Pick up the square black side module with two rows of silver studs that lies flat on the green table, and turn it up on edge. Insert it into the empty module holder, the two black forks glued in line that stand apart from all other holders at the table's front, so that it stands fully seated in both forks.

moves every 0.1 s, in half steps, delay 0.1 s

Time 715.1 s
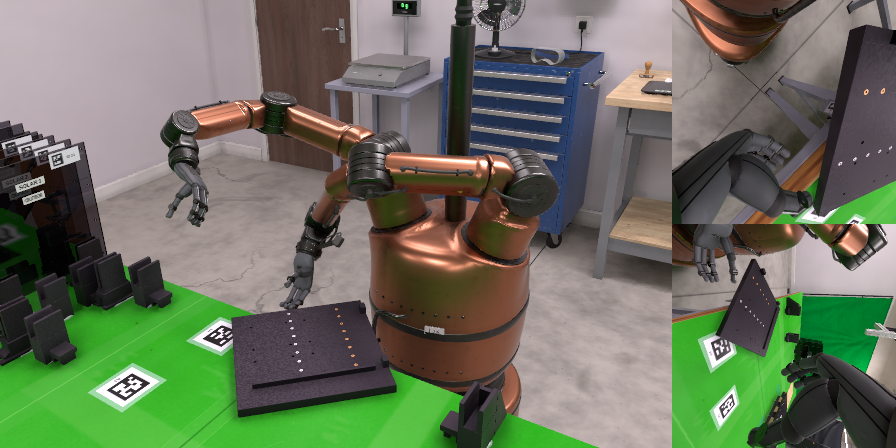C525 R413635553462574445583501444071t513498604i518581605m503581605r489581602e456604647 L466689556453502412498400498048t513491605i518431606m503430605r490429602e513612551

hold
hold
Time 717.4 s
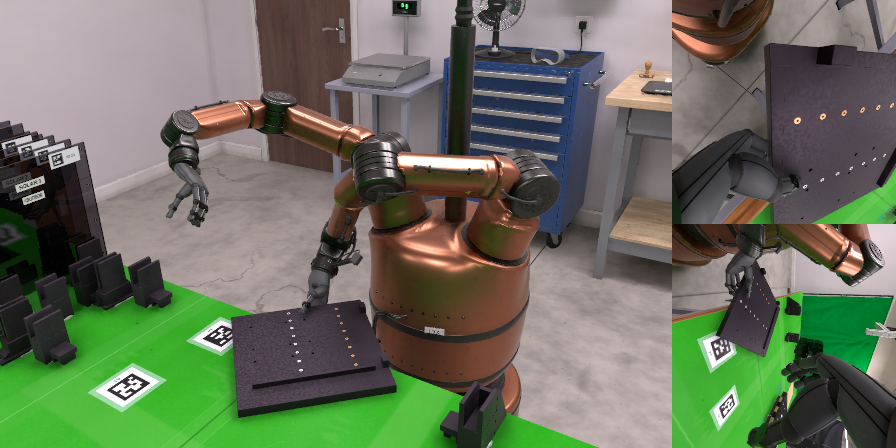C525 R413635553462575445583501444071t513498604i518581605m503581605r489581602e456604647 L475689537452500412499400500005t513470605i518452606m503453606r489441603e516606536

Lt501487495i499509497m500506497r500502499
Lt503475488i499516493m500510495r500504499
Lt505468481i499520490m501513493r501505499
hold
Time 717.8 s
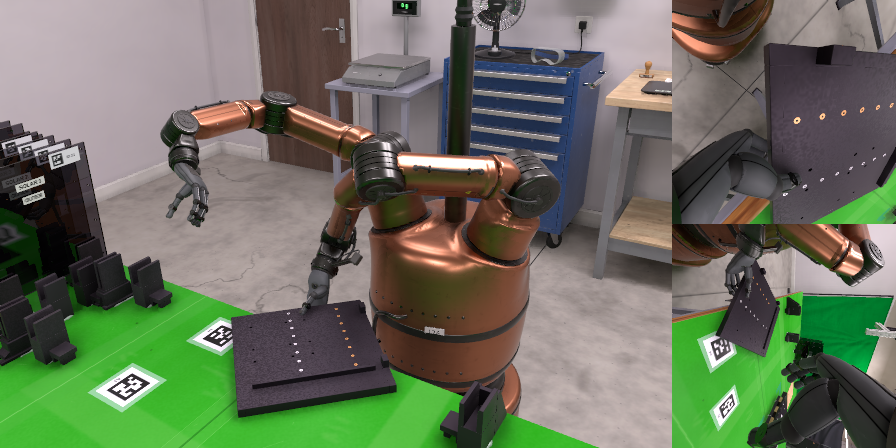C525 R413635553462575445583501444071t513498604i518581605m503581605r489581602e456604647 L475689537452500412499400500002t513468604i518453605m503453606r489441602e516606536

Lt504469482
L501498501501500501500i499519491
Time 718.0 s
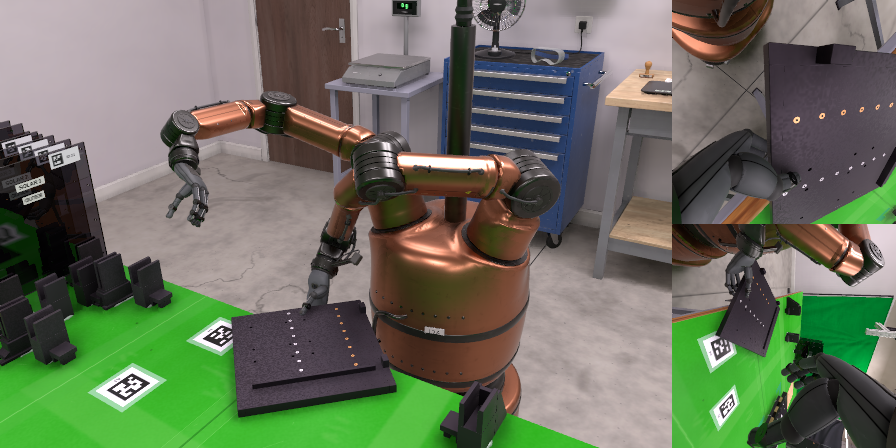C525 R413635553462575445583501444071t513498604i518581605m503581605r489581602e456604647 L475689537452500412499400500001t513467604i517454605m505453605r490442602e516606536

hold
hold
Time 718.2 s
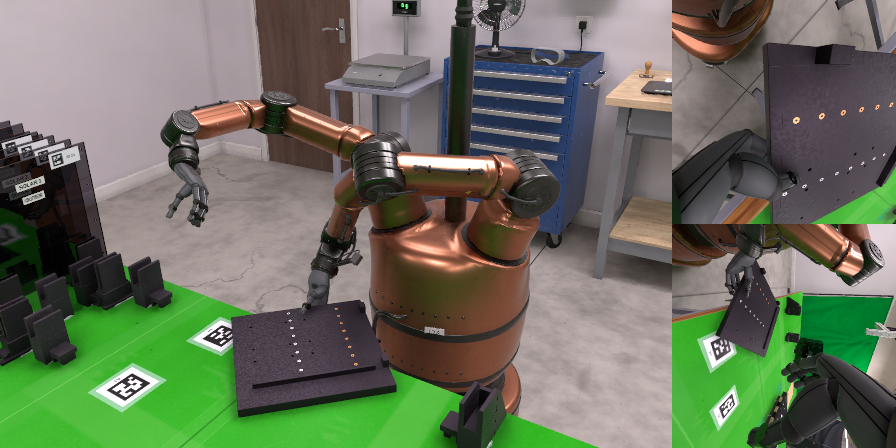C525 R413635553462575445583501444071t513498604i518581605m503581605r489581602e456604647 L475689537452500412500400500001t512467604i517454605m505453605r490442602e516606536

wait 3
L503496500
hold
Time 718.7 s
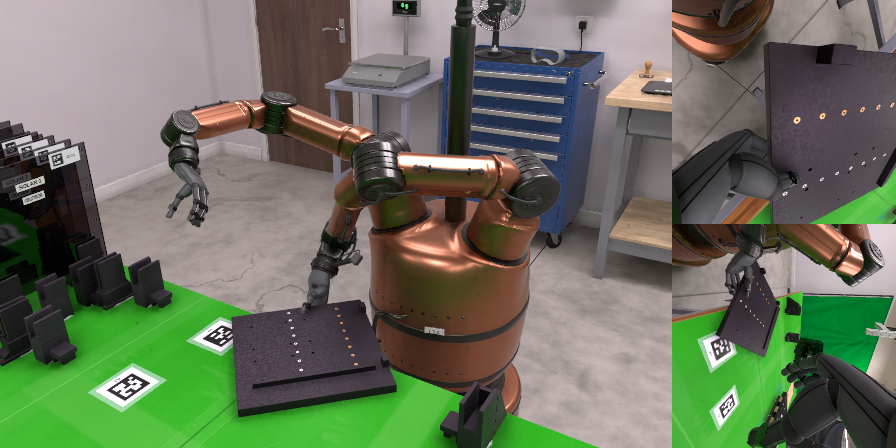C525 R413635553462575445583501444071t513498604i518581605m503581605r489581602e456604647 L475689537452500412500400500001t513467604i518454605m506453605r490442602e516606536

hold
hold
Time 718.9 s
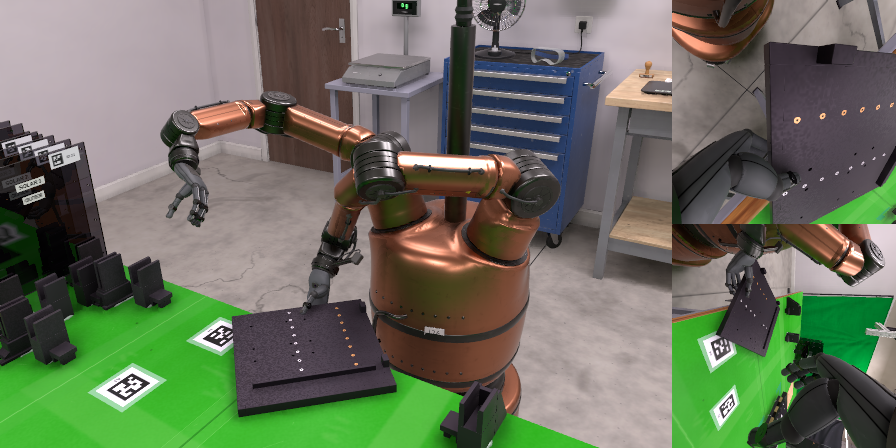C525 R413635553462575445583501444071t513498604i518581605m503581605r489581602e456604647 L475688537452500412500400500001t513467604i518454605m506453605r490442602e516606536

L501484499506500500500
L500468497513500502500
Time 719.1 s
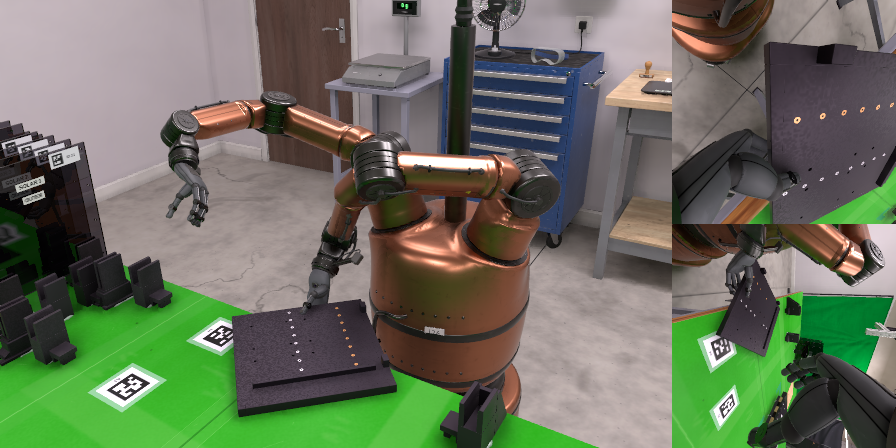C525 R413635553462575445583501444071t513498604i518581605m503581605r489581602e456604647 L475688537452500412500400500001t513467604i518454605m506453605r490442602e516606536

L500450494518500505500
L502436493524500505500t505469483
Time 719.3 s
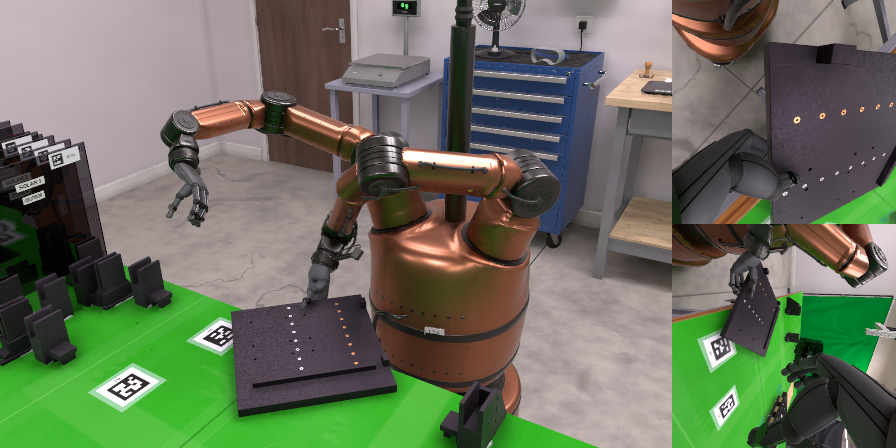C525 R413635553462574445583501444071t513498604i518581605m503581605r489581602e456604647 L475684537452505413501400494001t513467604i518454605m506453605r490442602e518603533

L503418486532500505500
L504406477538500508500
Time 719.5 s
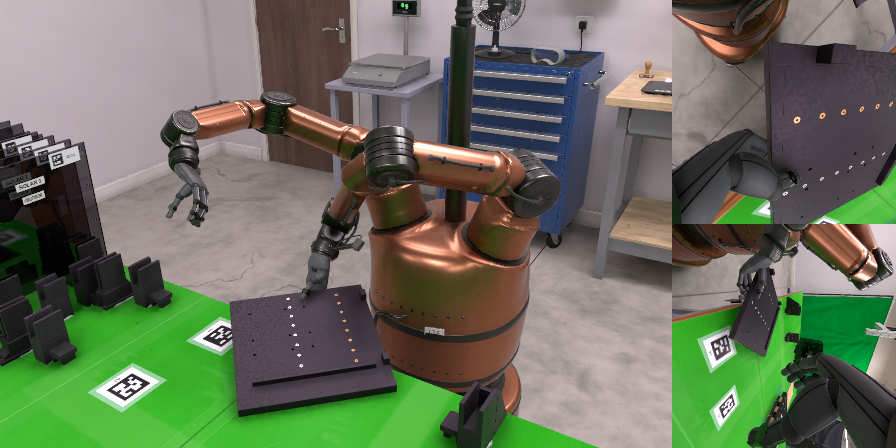C525 R413635553462574445583501444071t513498604i518581605m503581605r489581602e456604647 L475677536451513414503401484001t513467604i518454605m506454605r490442602e522596528

L505402468539500510500
L507404461538500508500
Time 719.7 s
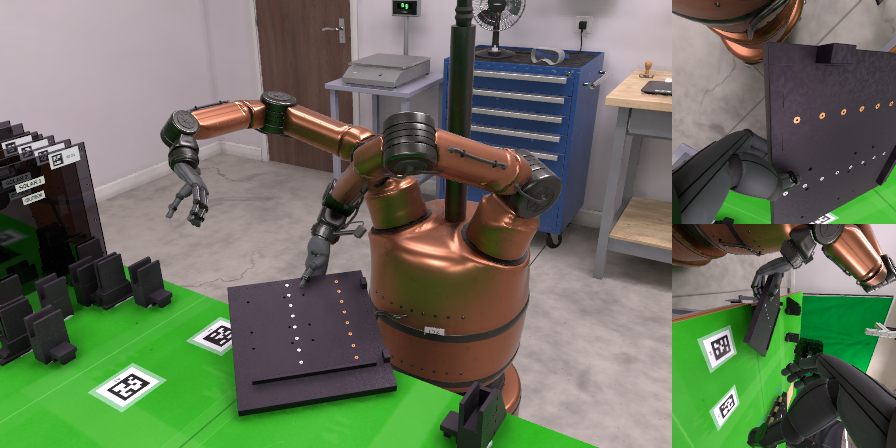C525 R413635553462574445583501444071t513498604i518581605m503581605r489581602e456604647 L476667533451523416506405470001t513467604i518454605m506454605r490442602e529587519

L507406455539500507500
L507410449539500507500
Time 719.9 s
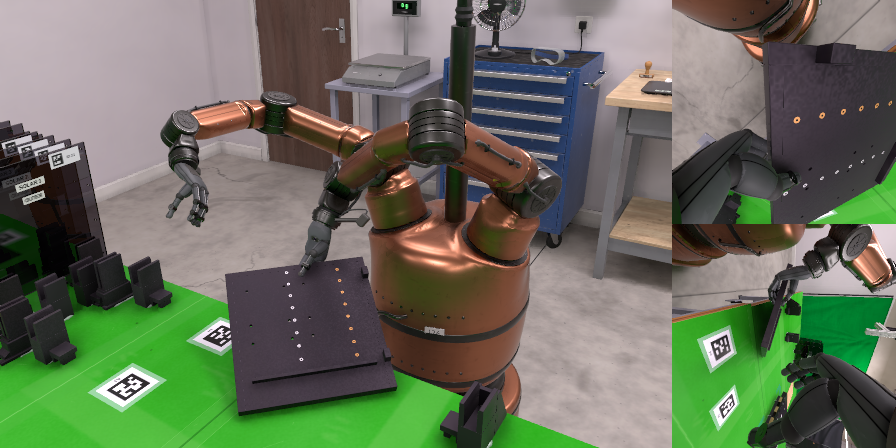C525 R413635553462574445583501444071t513498604i518581605m503581605r489581602e456604647 L477657529450534420508410456001t513467604i518454605m506454605r490442602e540580511

L509416442539500510500
L512418437539500510500e610484445
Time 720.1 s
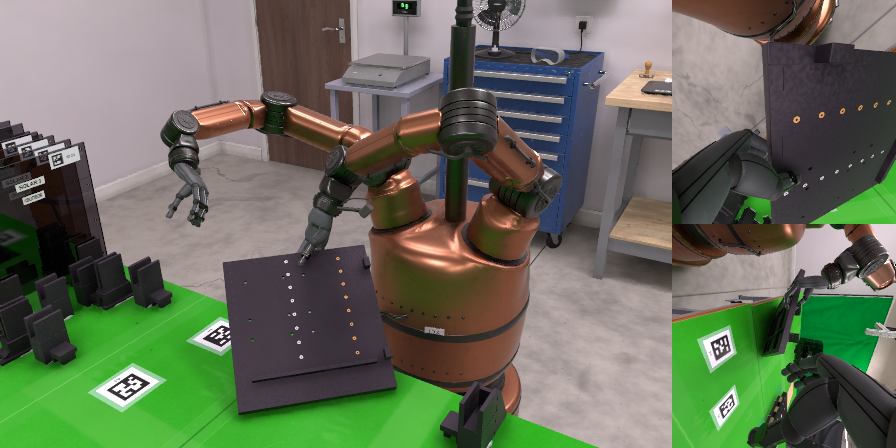C525 R413635553462574445583501444071t513498604i518581605m503581605r489581602e456604647 L478649523449544426511418443001t514467604i518454605m506454605r490442602e552574504

L514424430538500508500
L514430424538500508500
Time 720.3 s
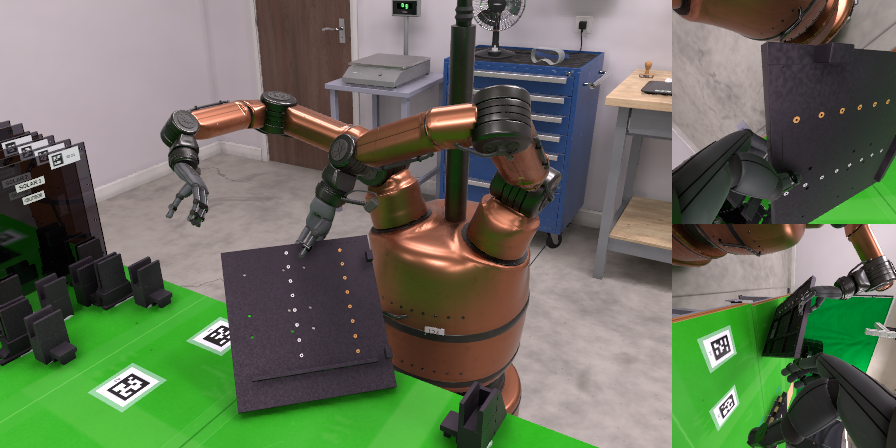C525 R413635553462574445583501444071t513498604i518581605m503581605r489581602e456604647 L479641516448553434513428432001t514467604i518454605m506454605r490442602e564572498

L514436418538500508500
L514442416538500508500
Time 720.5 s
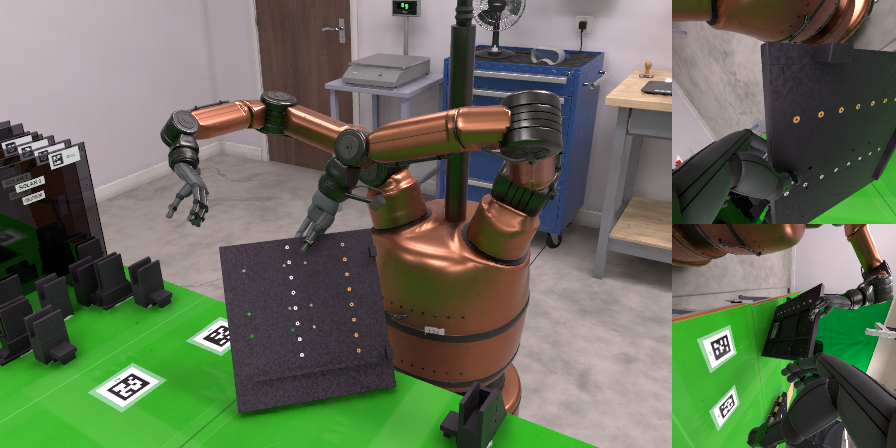C525 R413635553462574445583501444071t513498604i518581605m503581605r489581602e456604647 L481634508446561442515439422001t514467604i518454605m506454605r490443602e575573493

L516450411538500508500
L517456410538500508500
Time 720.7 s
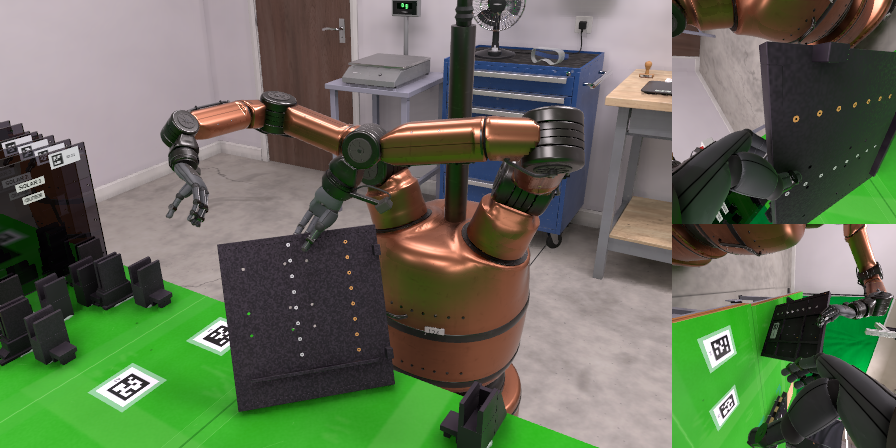C525 R413635553462574445583501444071t513498604i518581605m503581605r489581602e456604647 L483629499444567451517452414001t515467604i518454605m506454605r490443602e582578488

L520452407535498508500
L522448409531496507500
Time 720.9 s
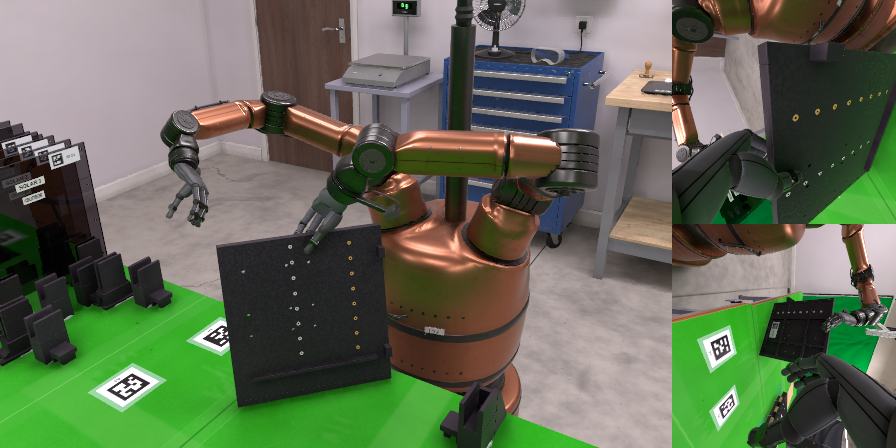C525 R413635553462575445583501444071t513498604i518581605m503581605r489581602e456604647 L484625490442572462518466408001t516467604i518453605m506455605r490445601e587585483

L523440416525492504500r500502500
L524436423518488502500t500469482i498521489m499509495
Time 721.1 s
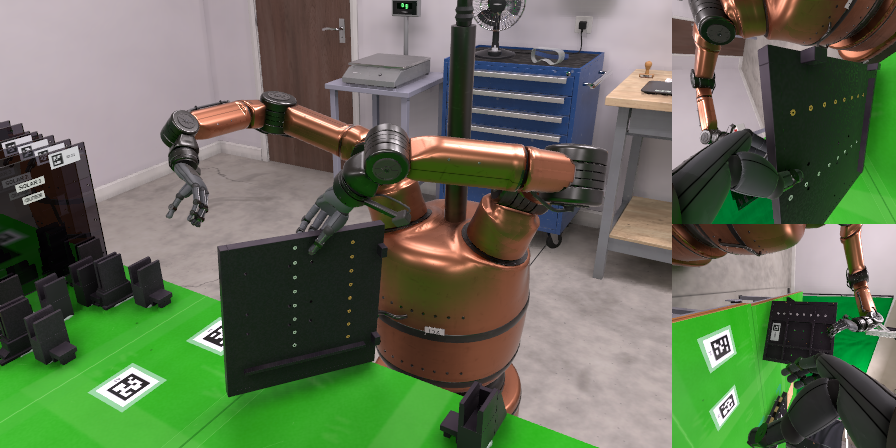C525 R413635553462575445583501444071t513498604i518581605m503581605r489581602e456604647 L487619480441575469521477405000t518467604i518453606m505456604r490446601e589590480

L522440436511486500500
R501498501 L519448450507486499500t499469482r500502500
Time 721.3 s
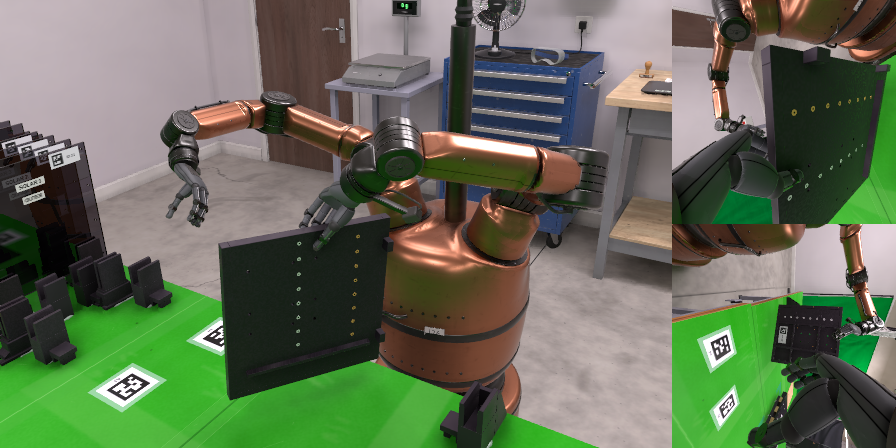C525 R413635553462575445583501444071t513498604i518581605m503581605r489581602e456604647 L489612472442576471526483405000t517467604i518453605m505456605r490447601e590591480

L514460465501488499500
L511470476499490499500
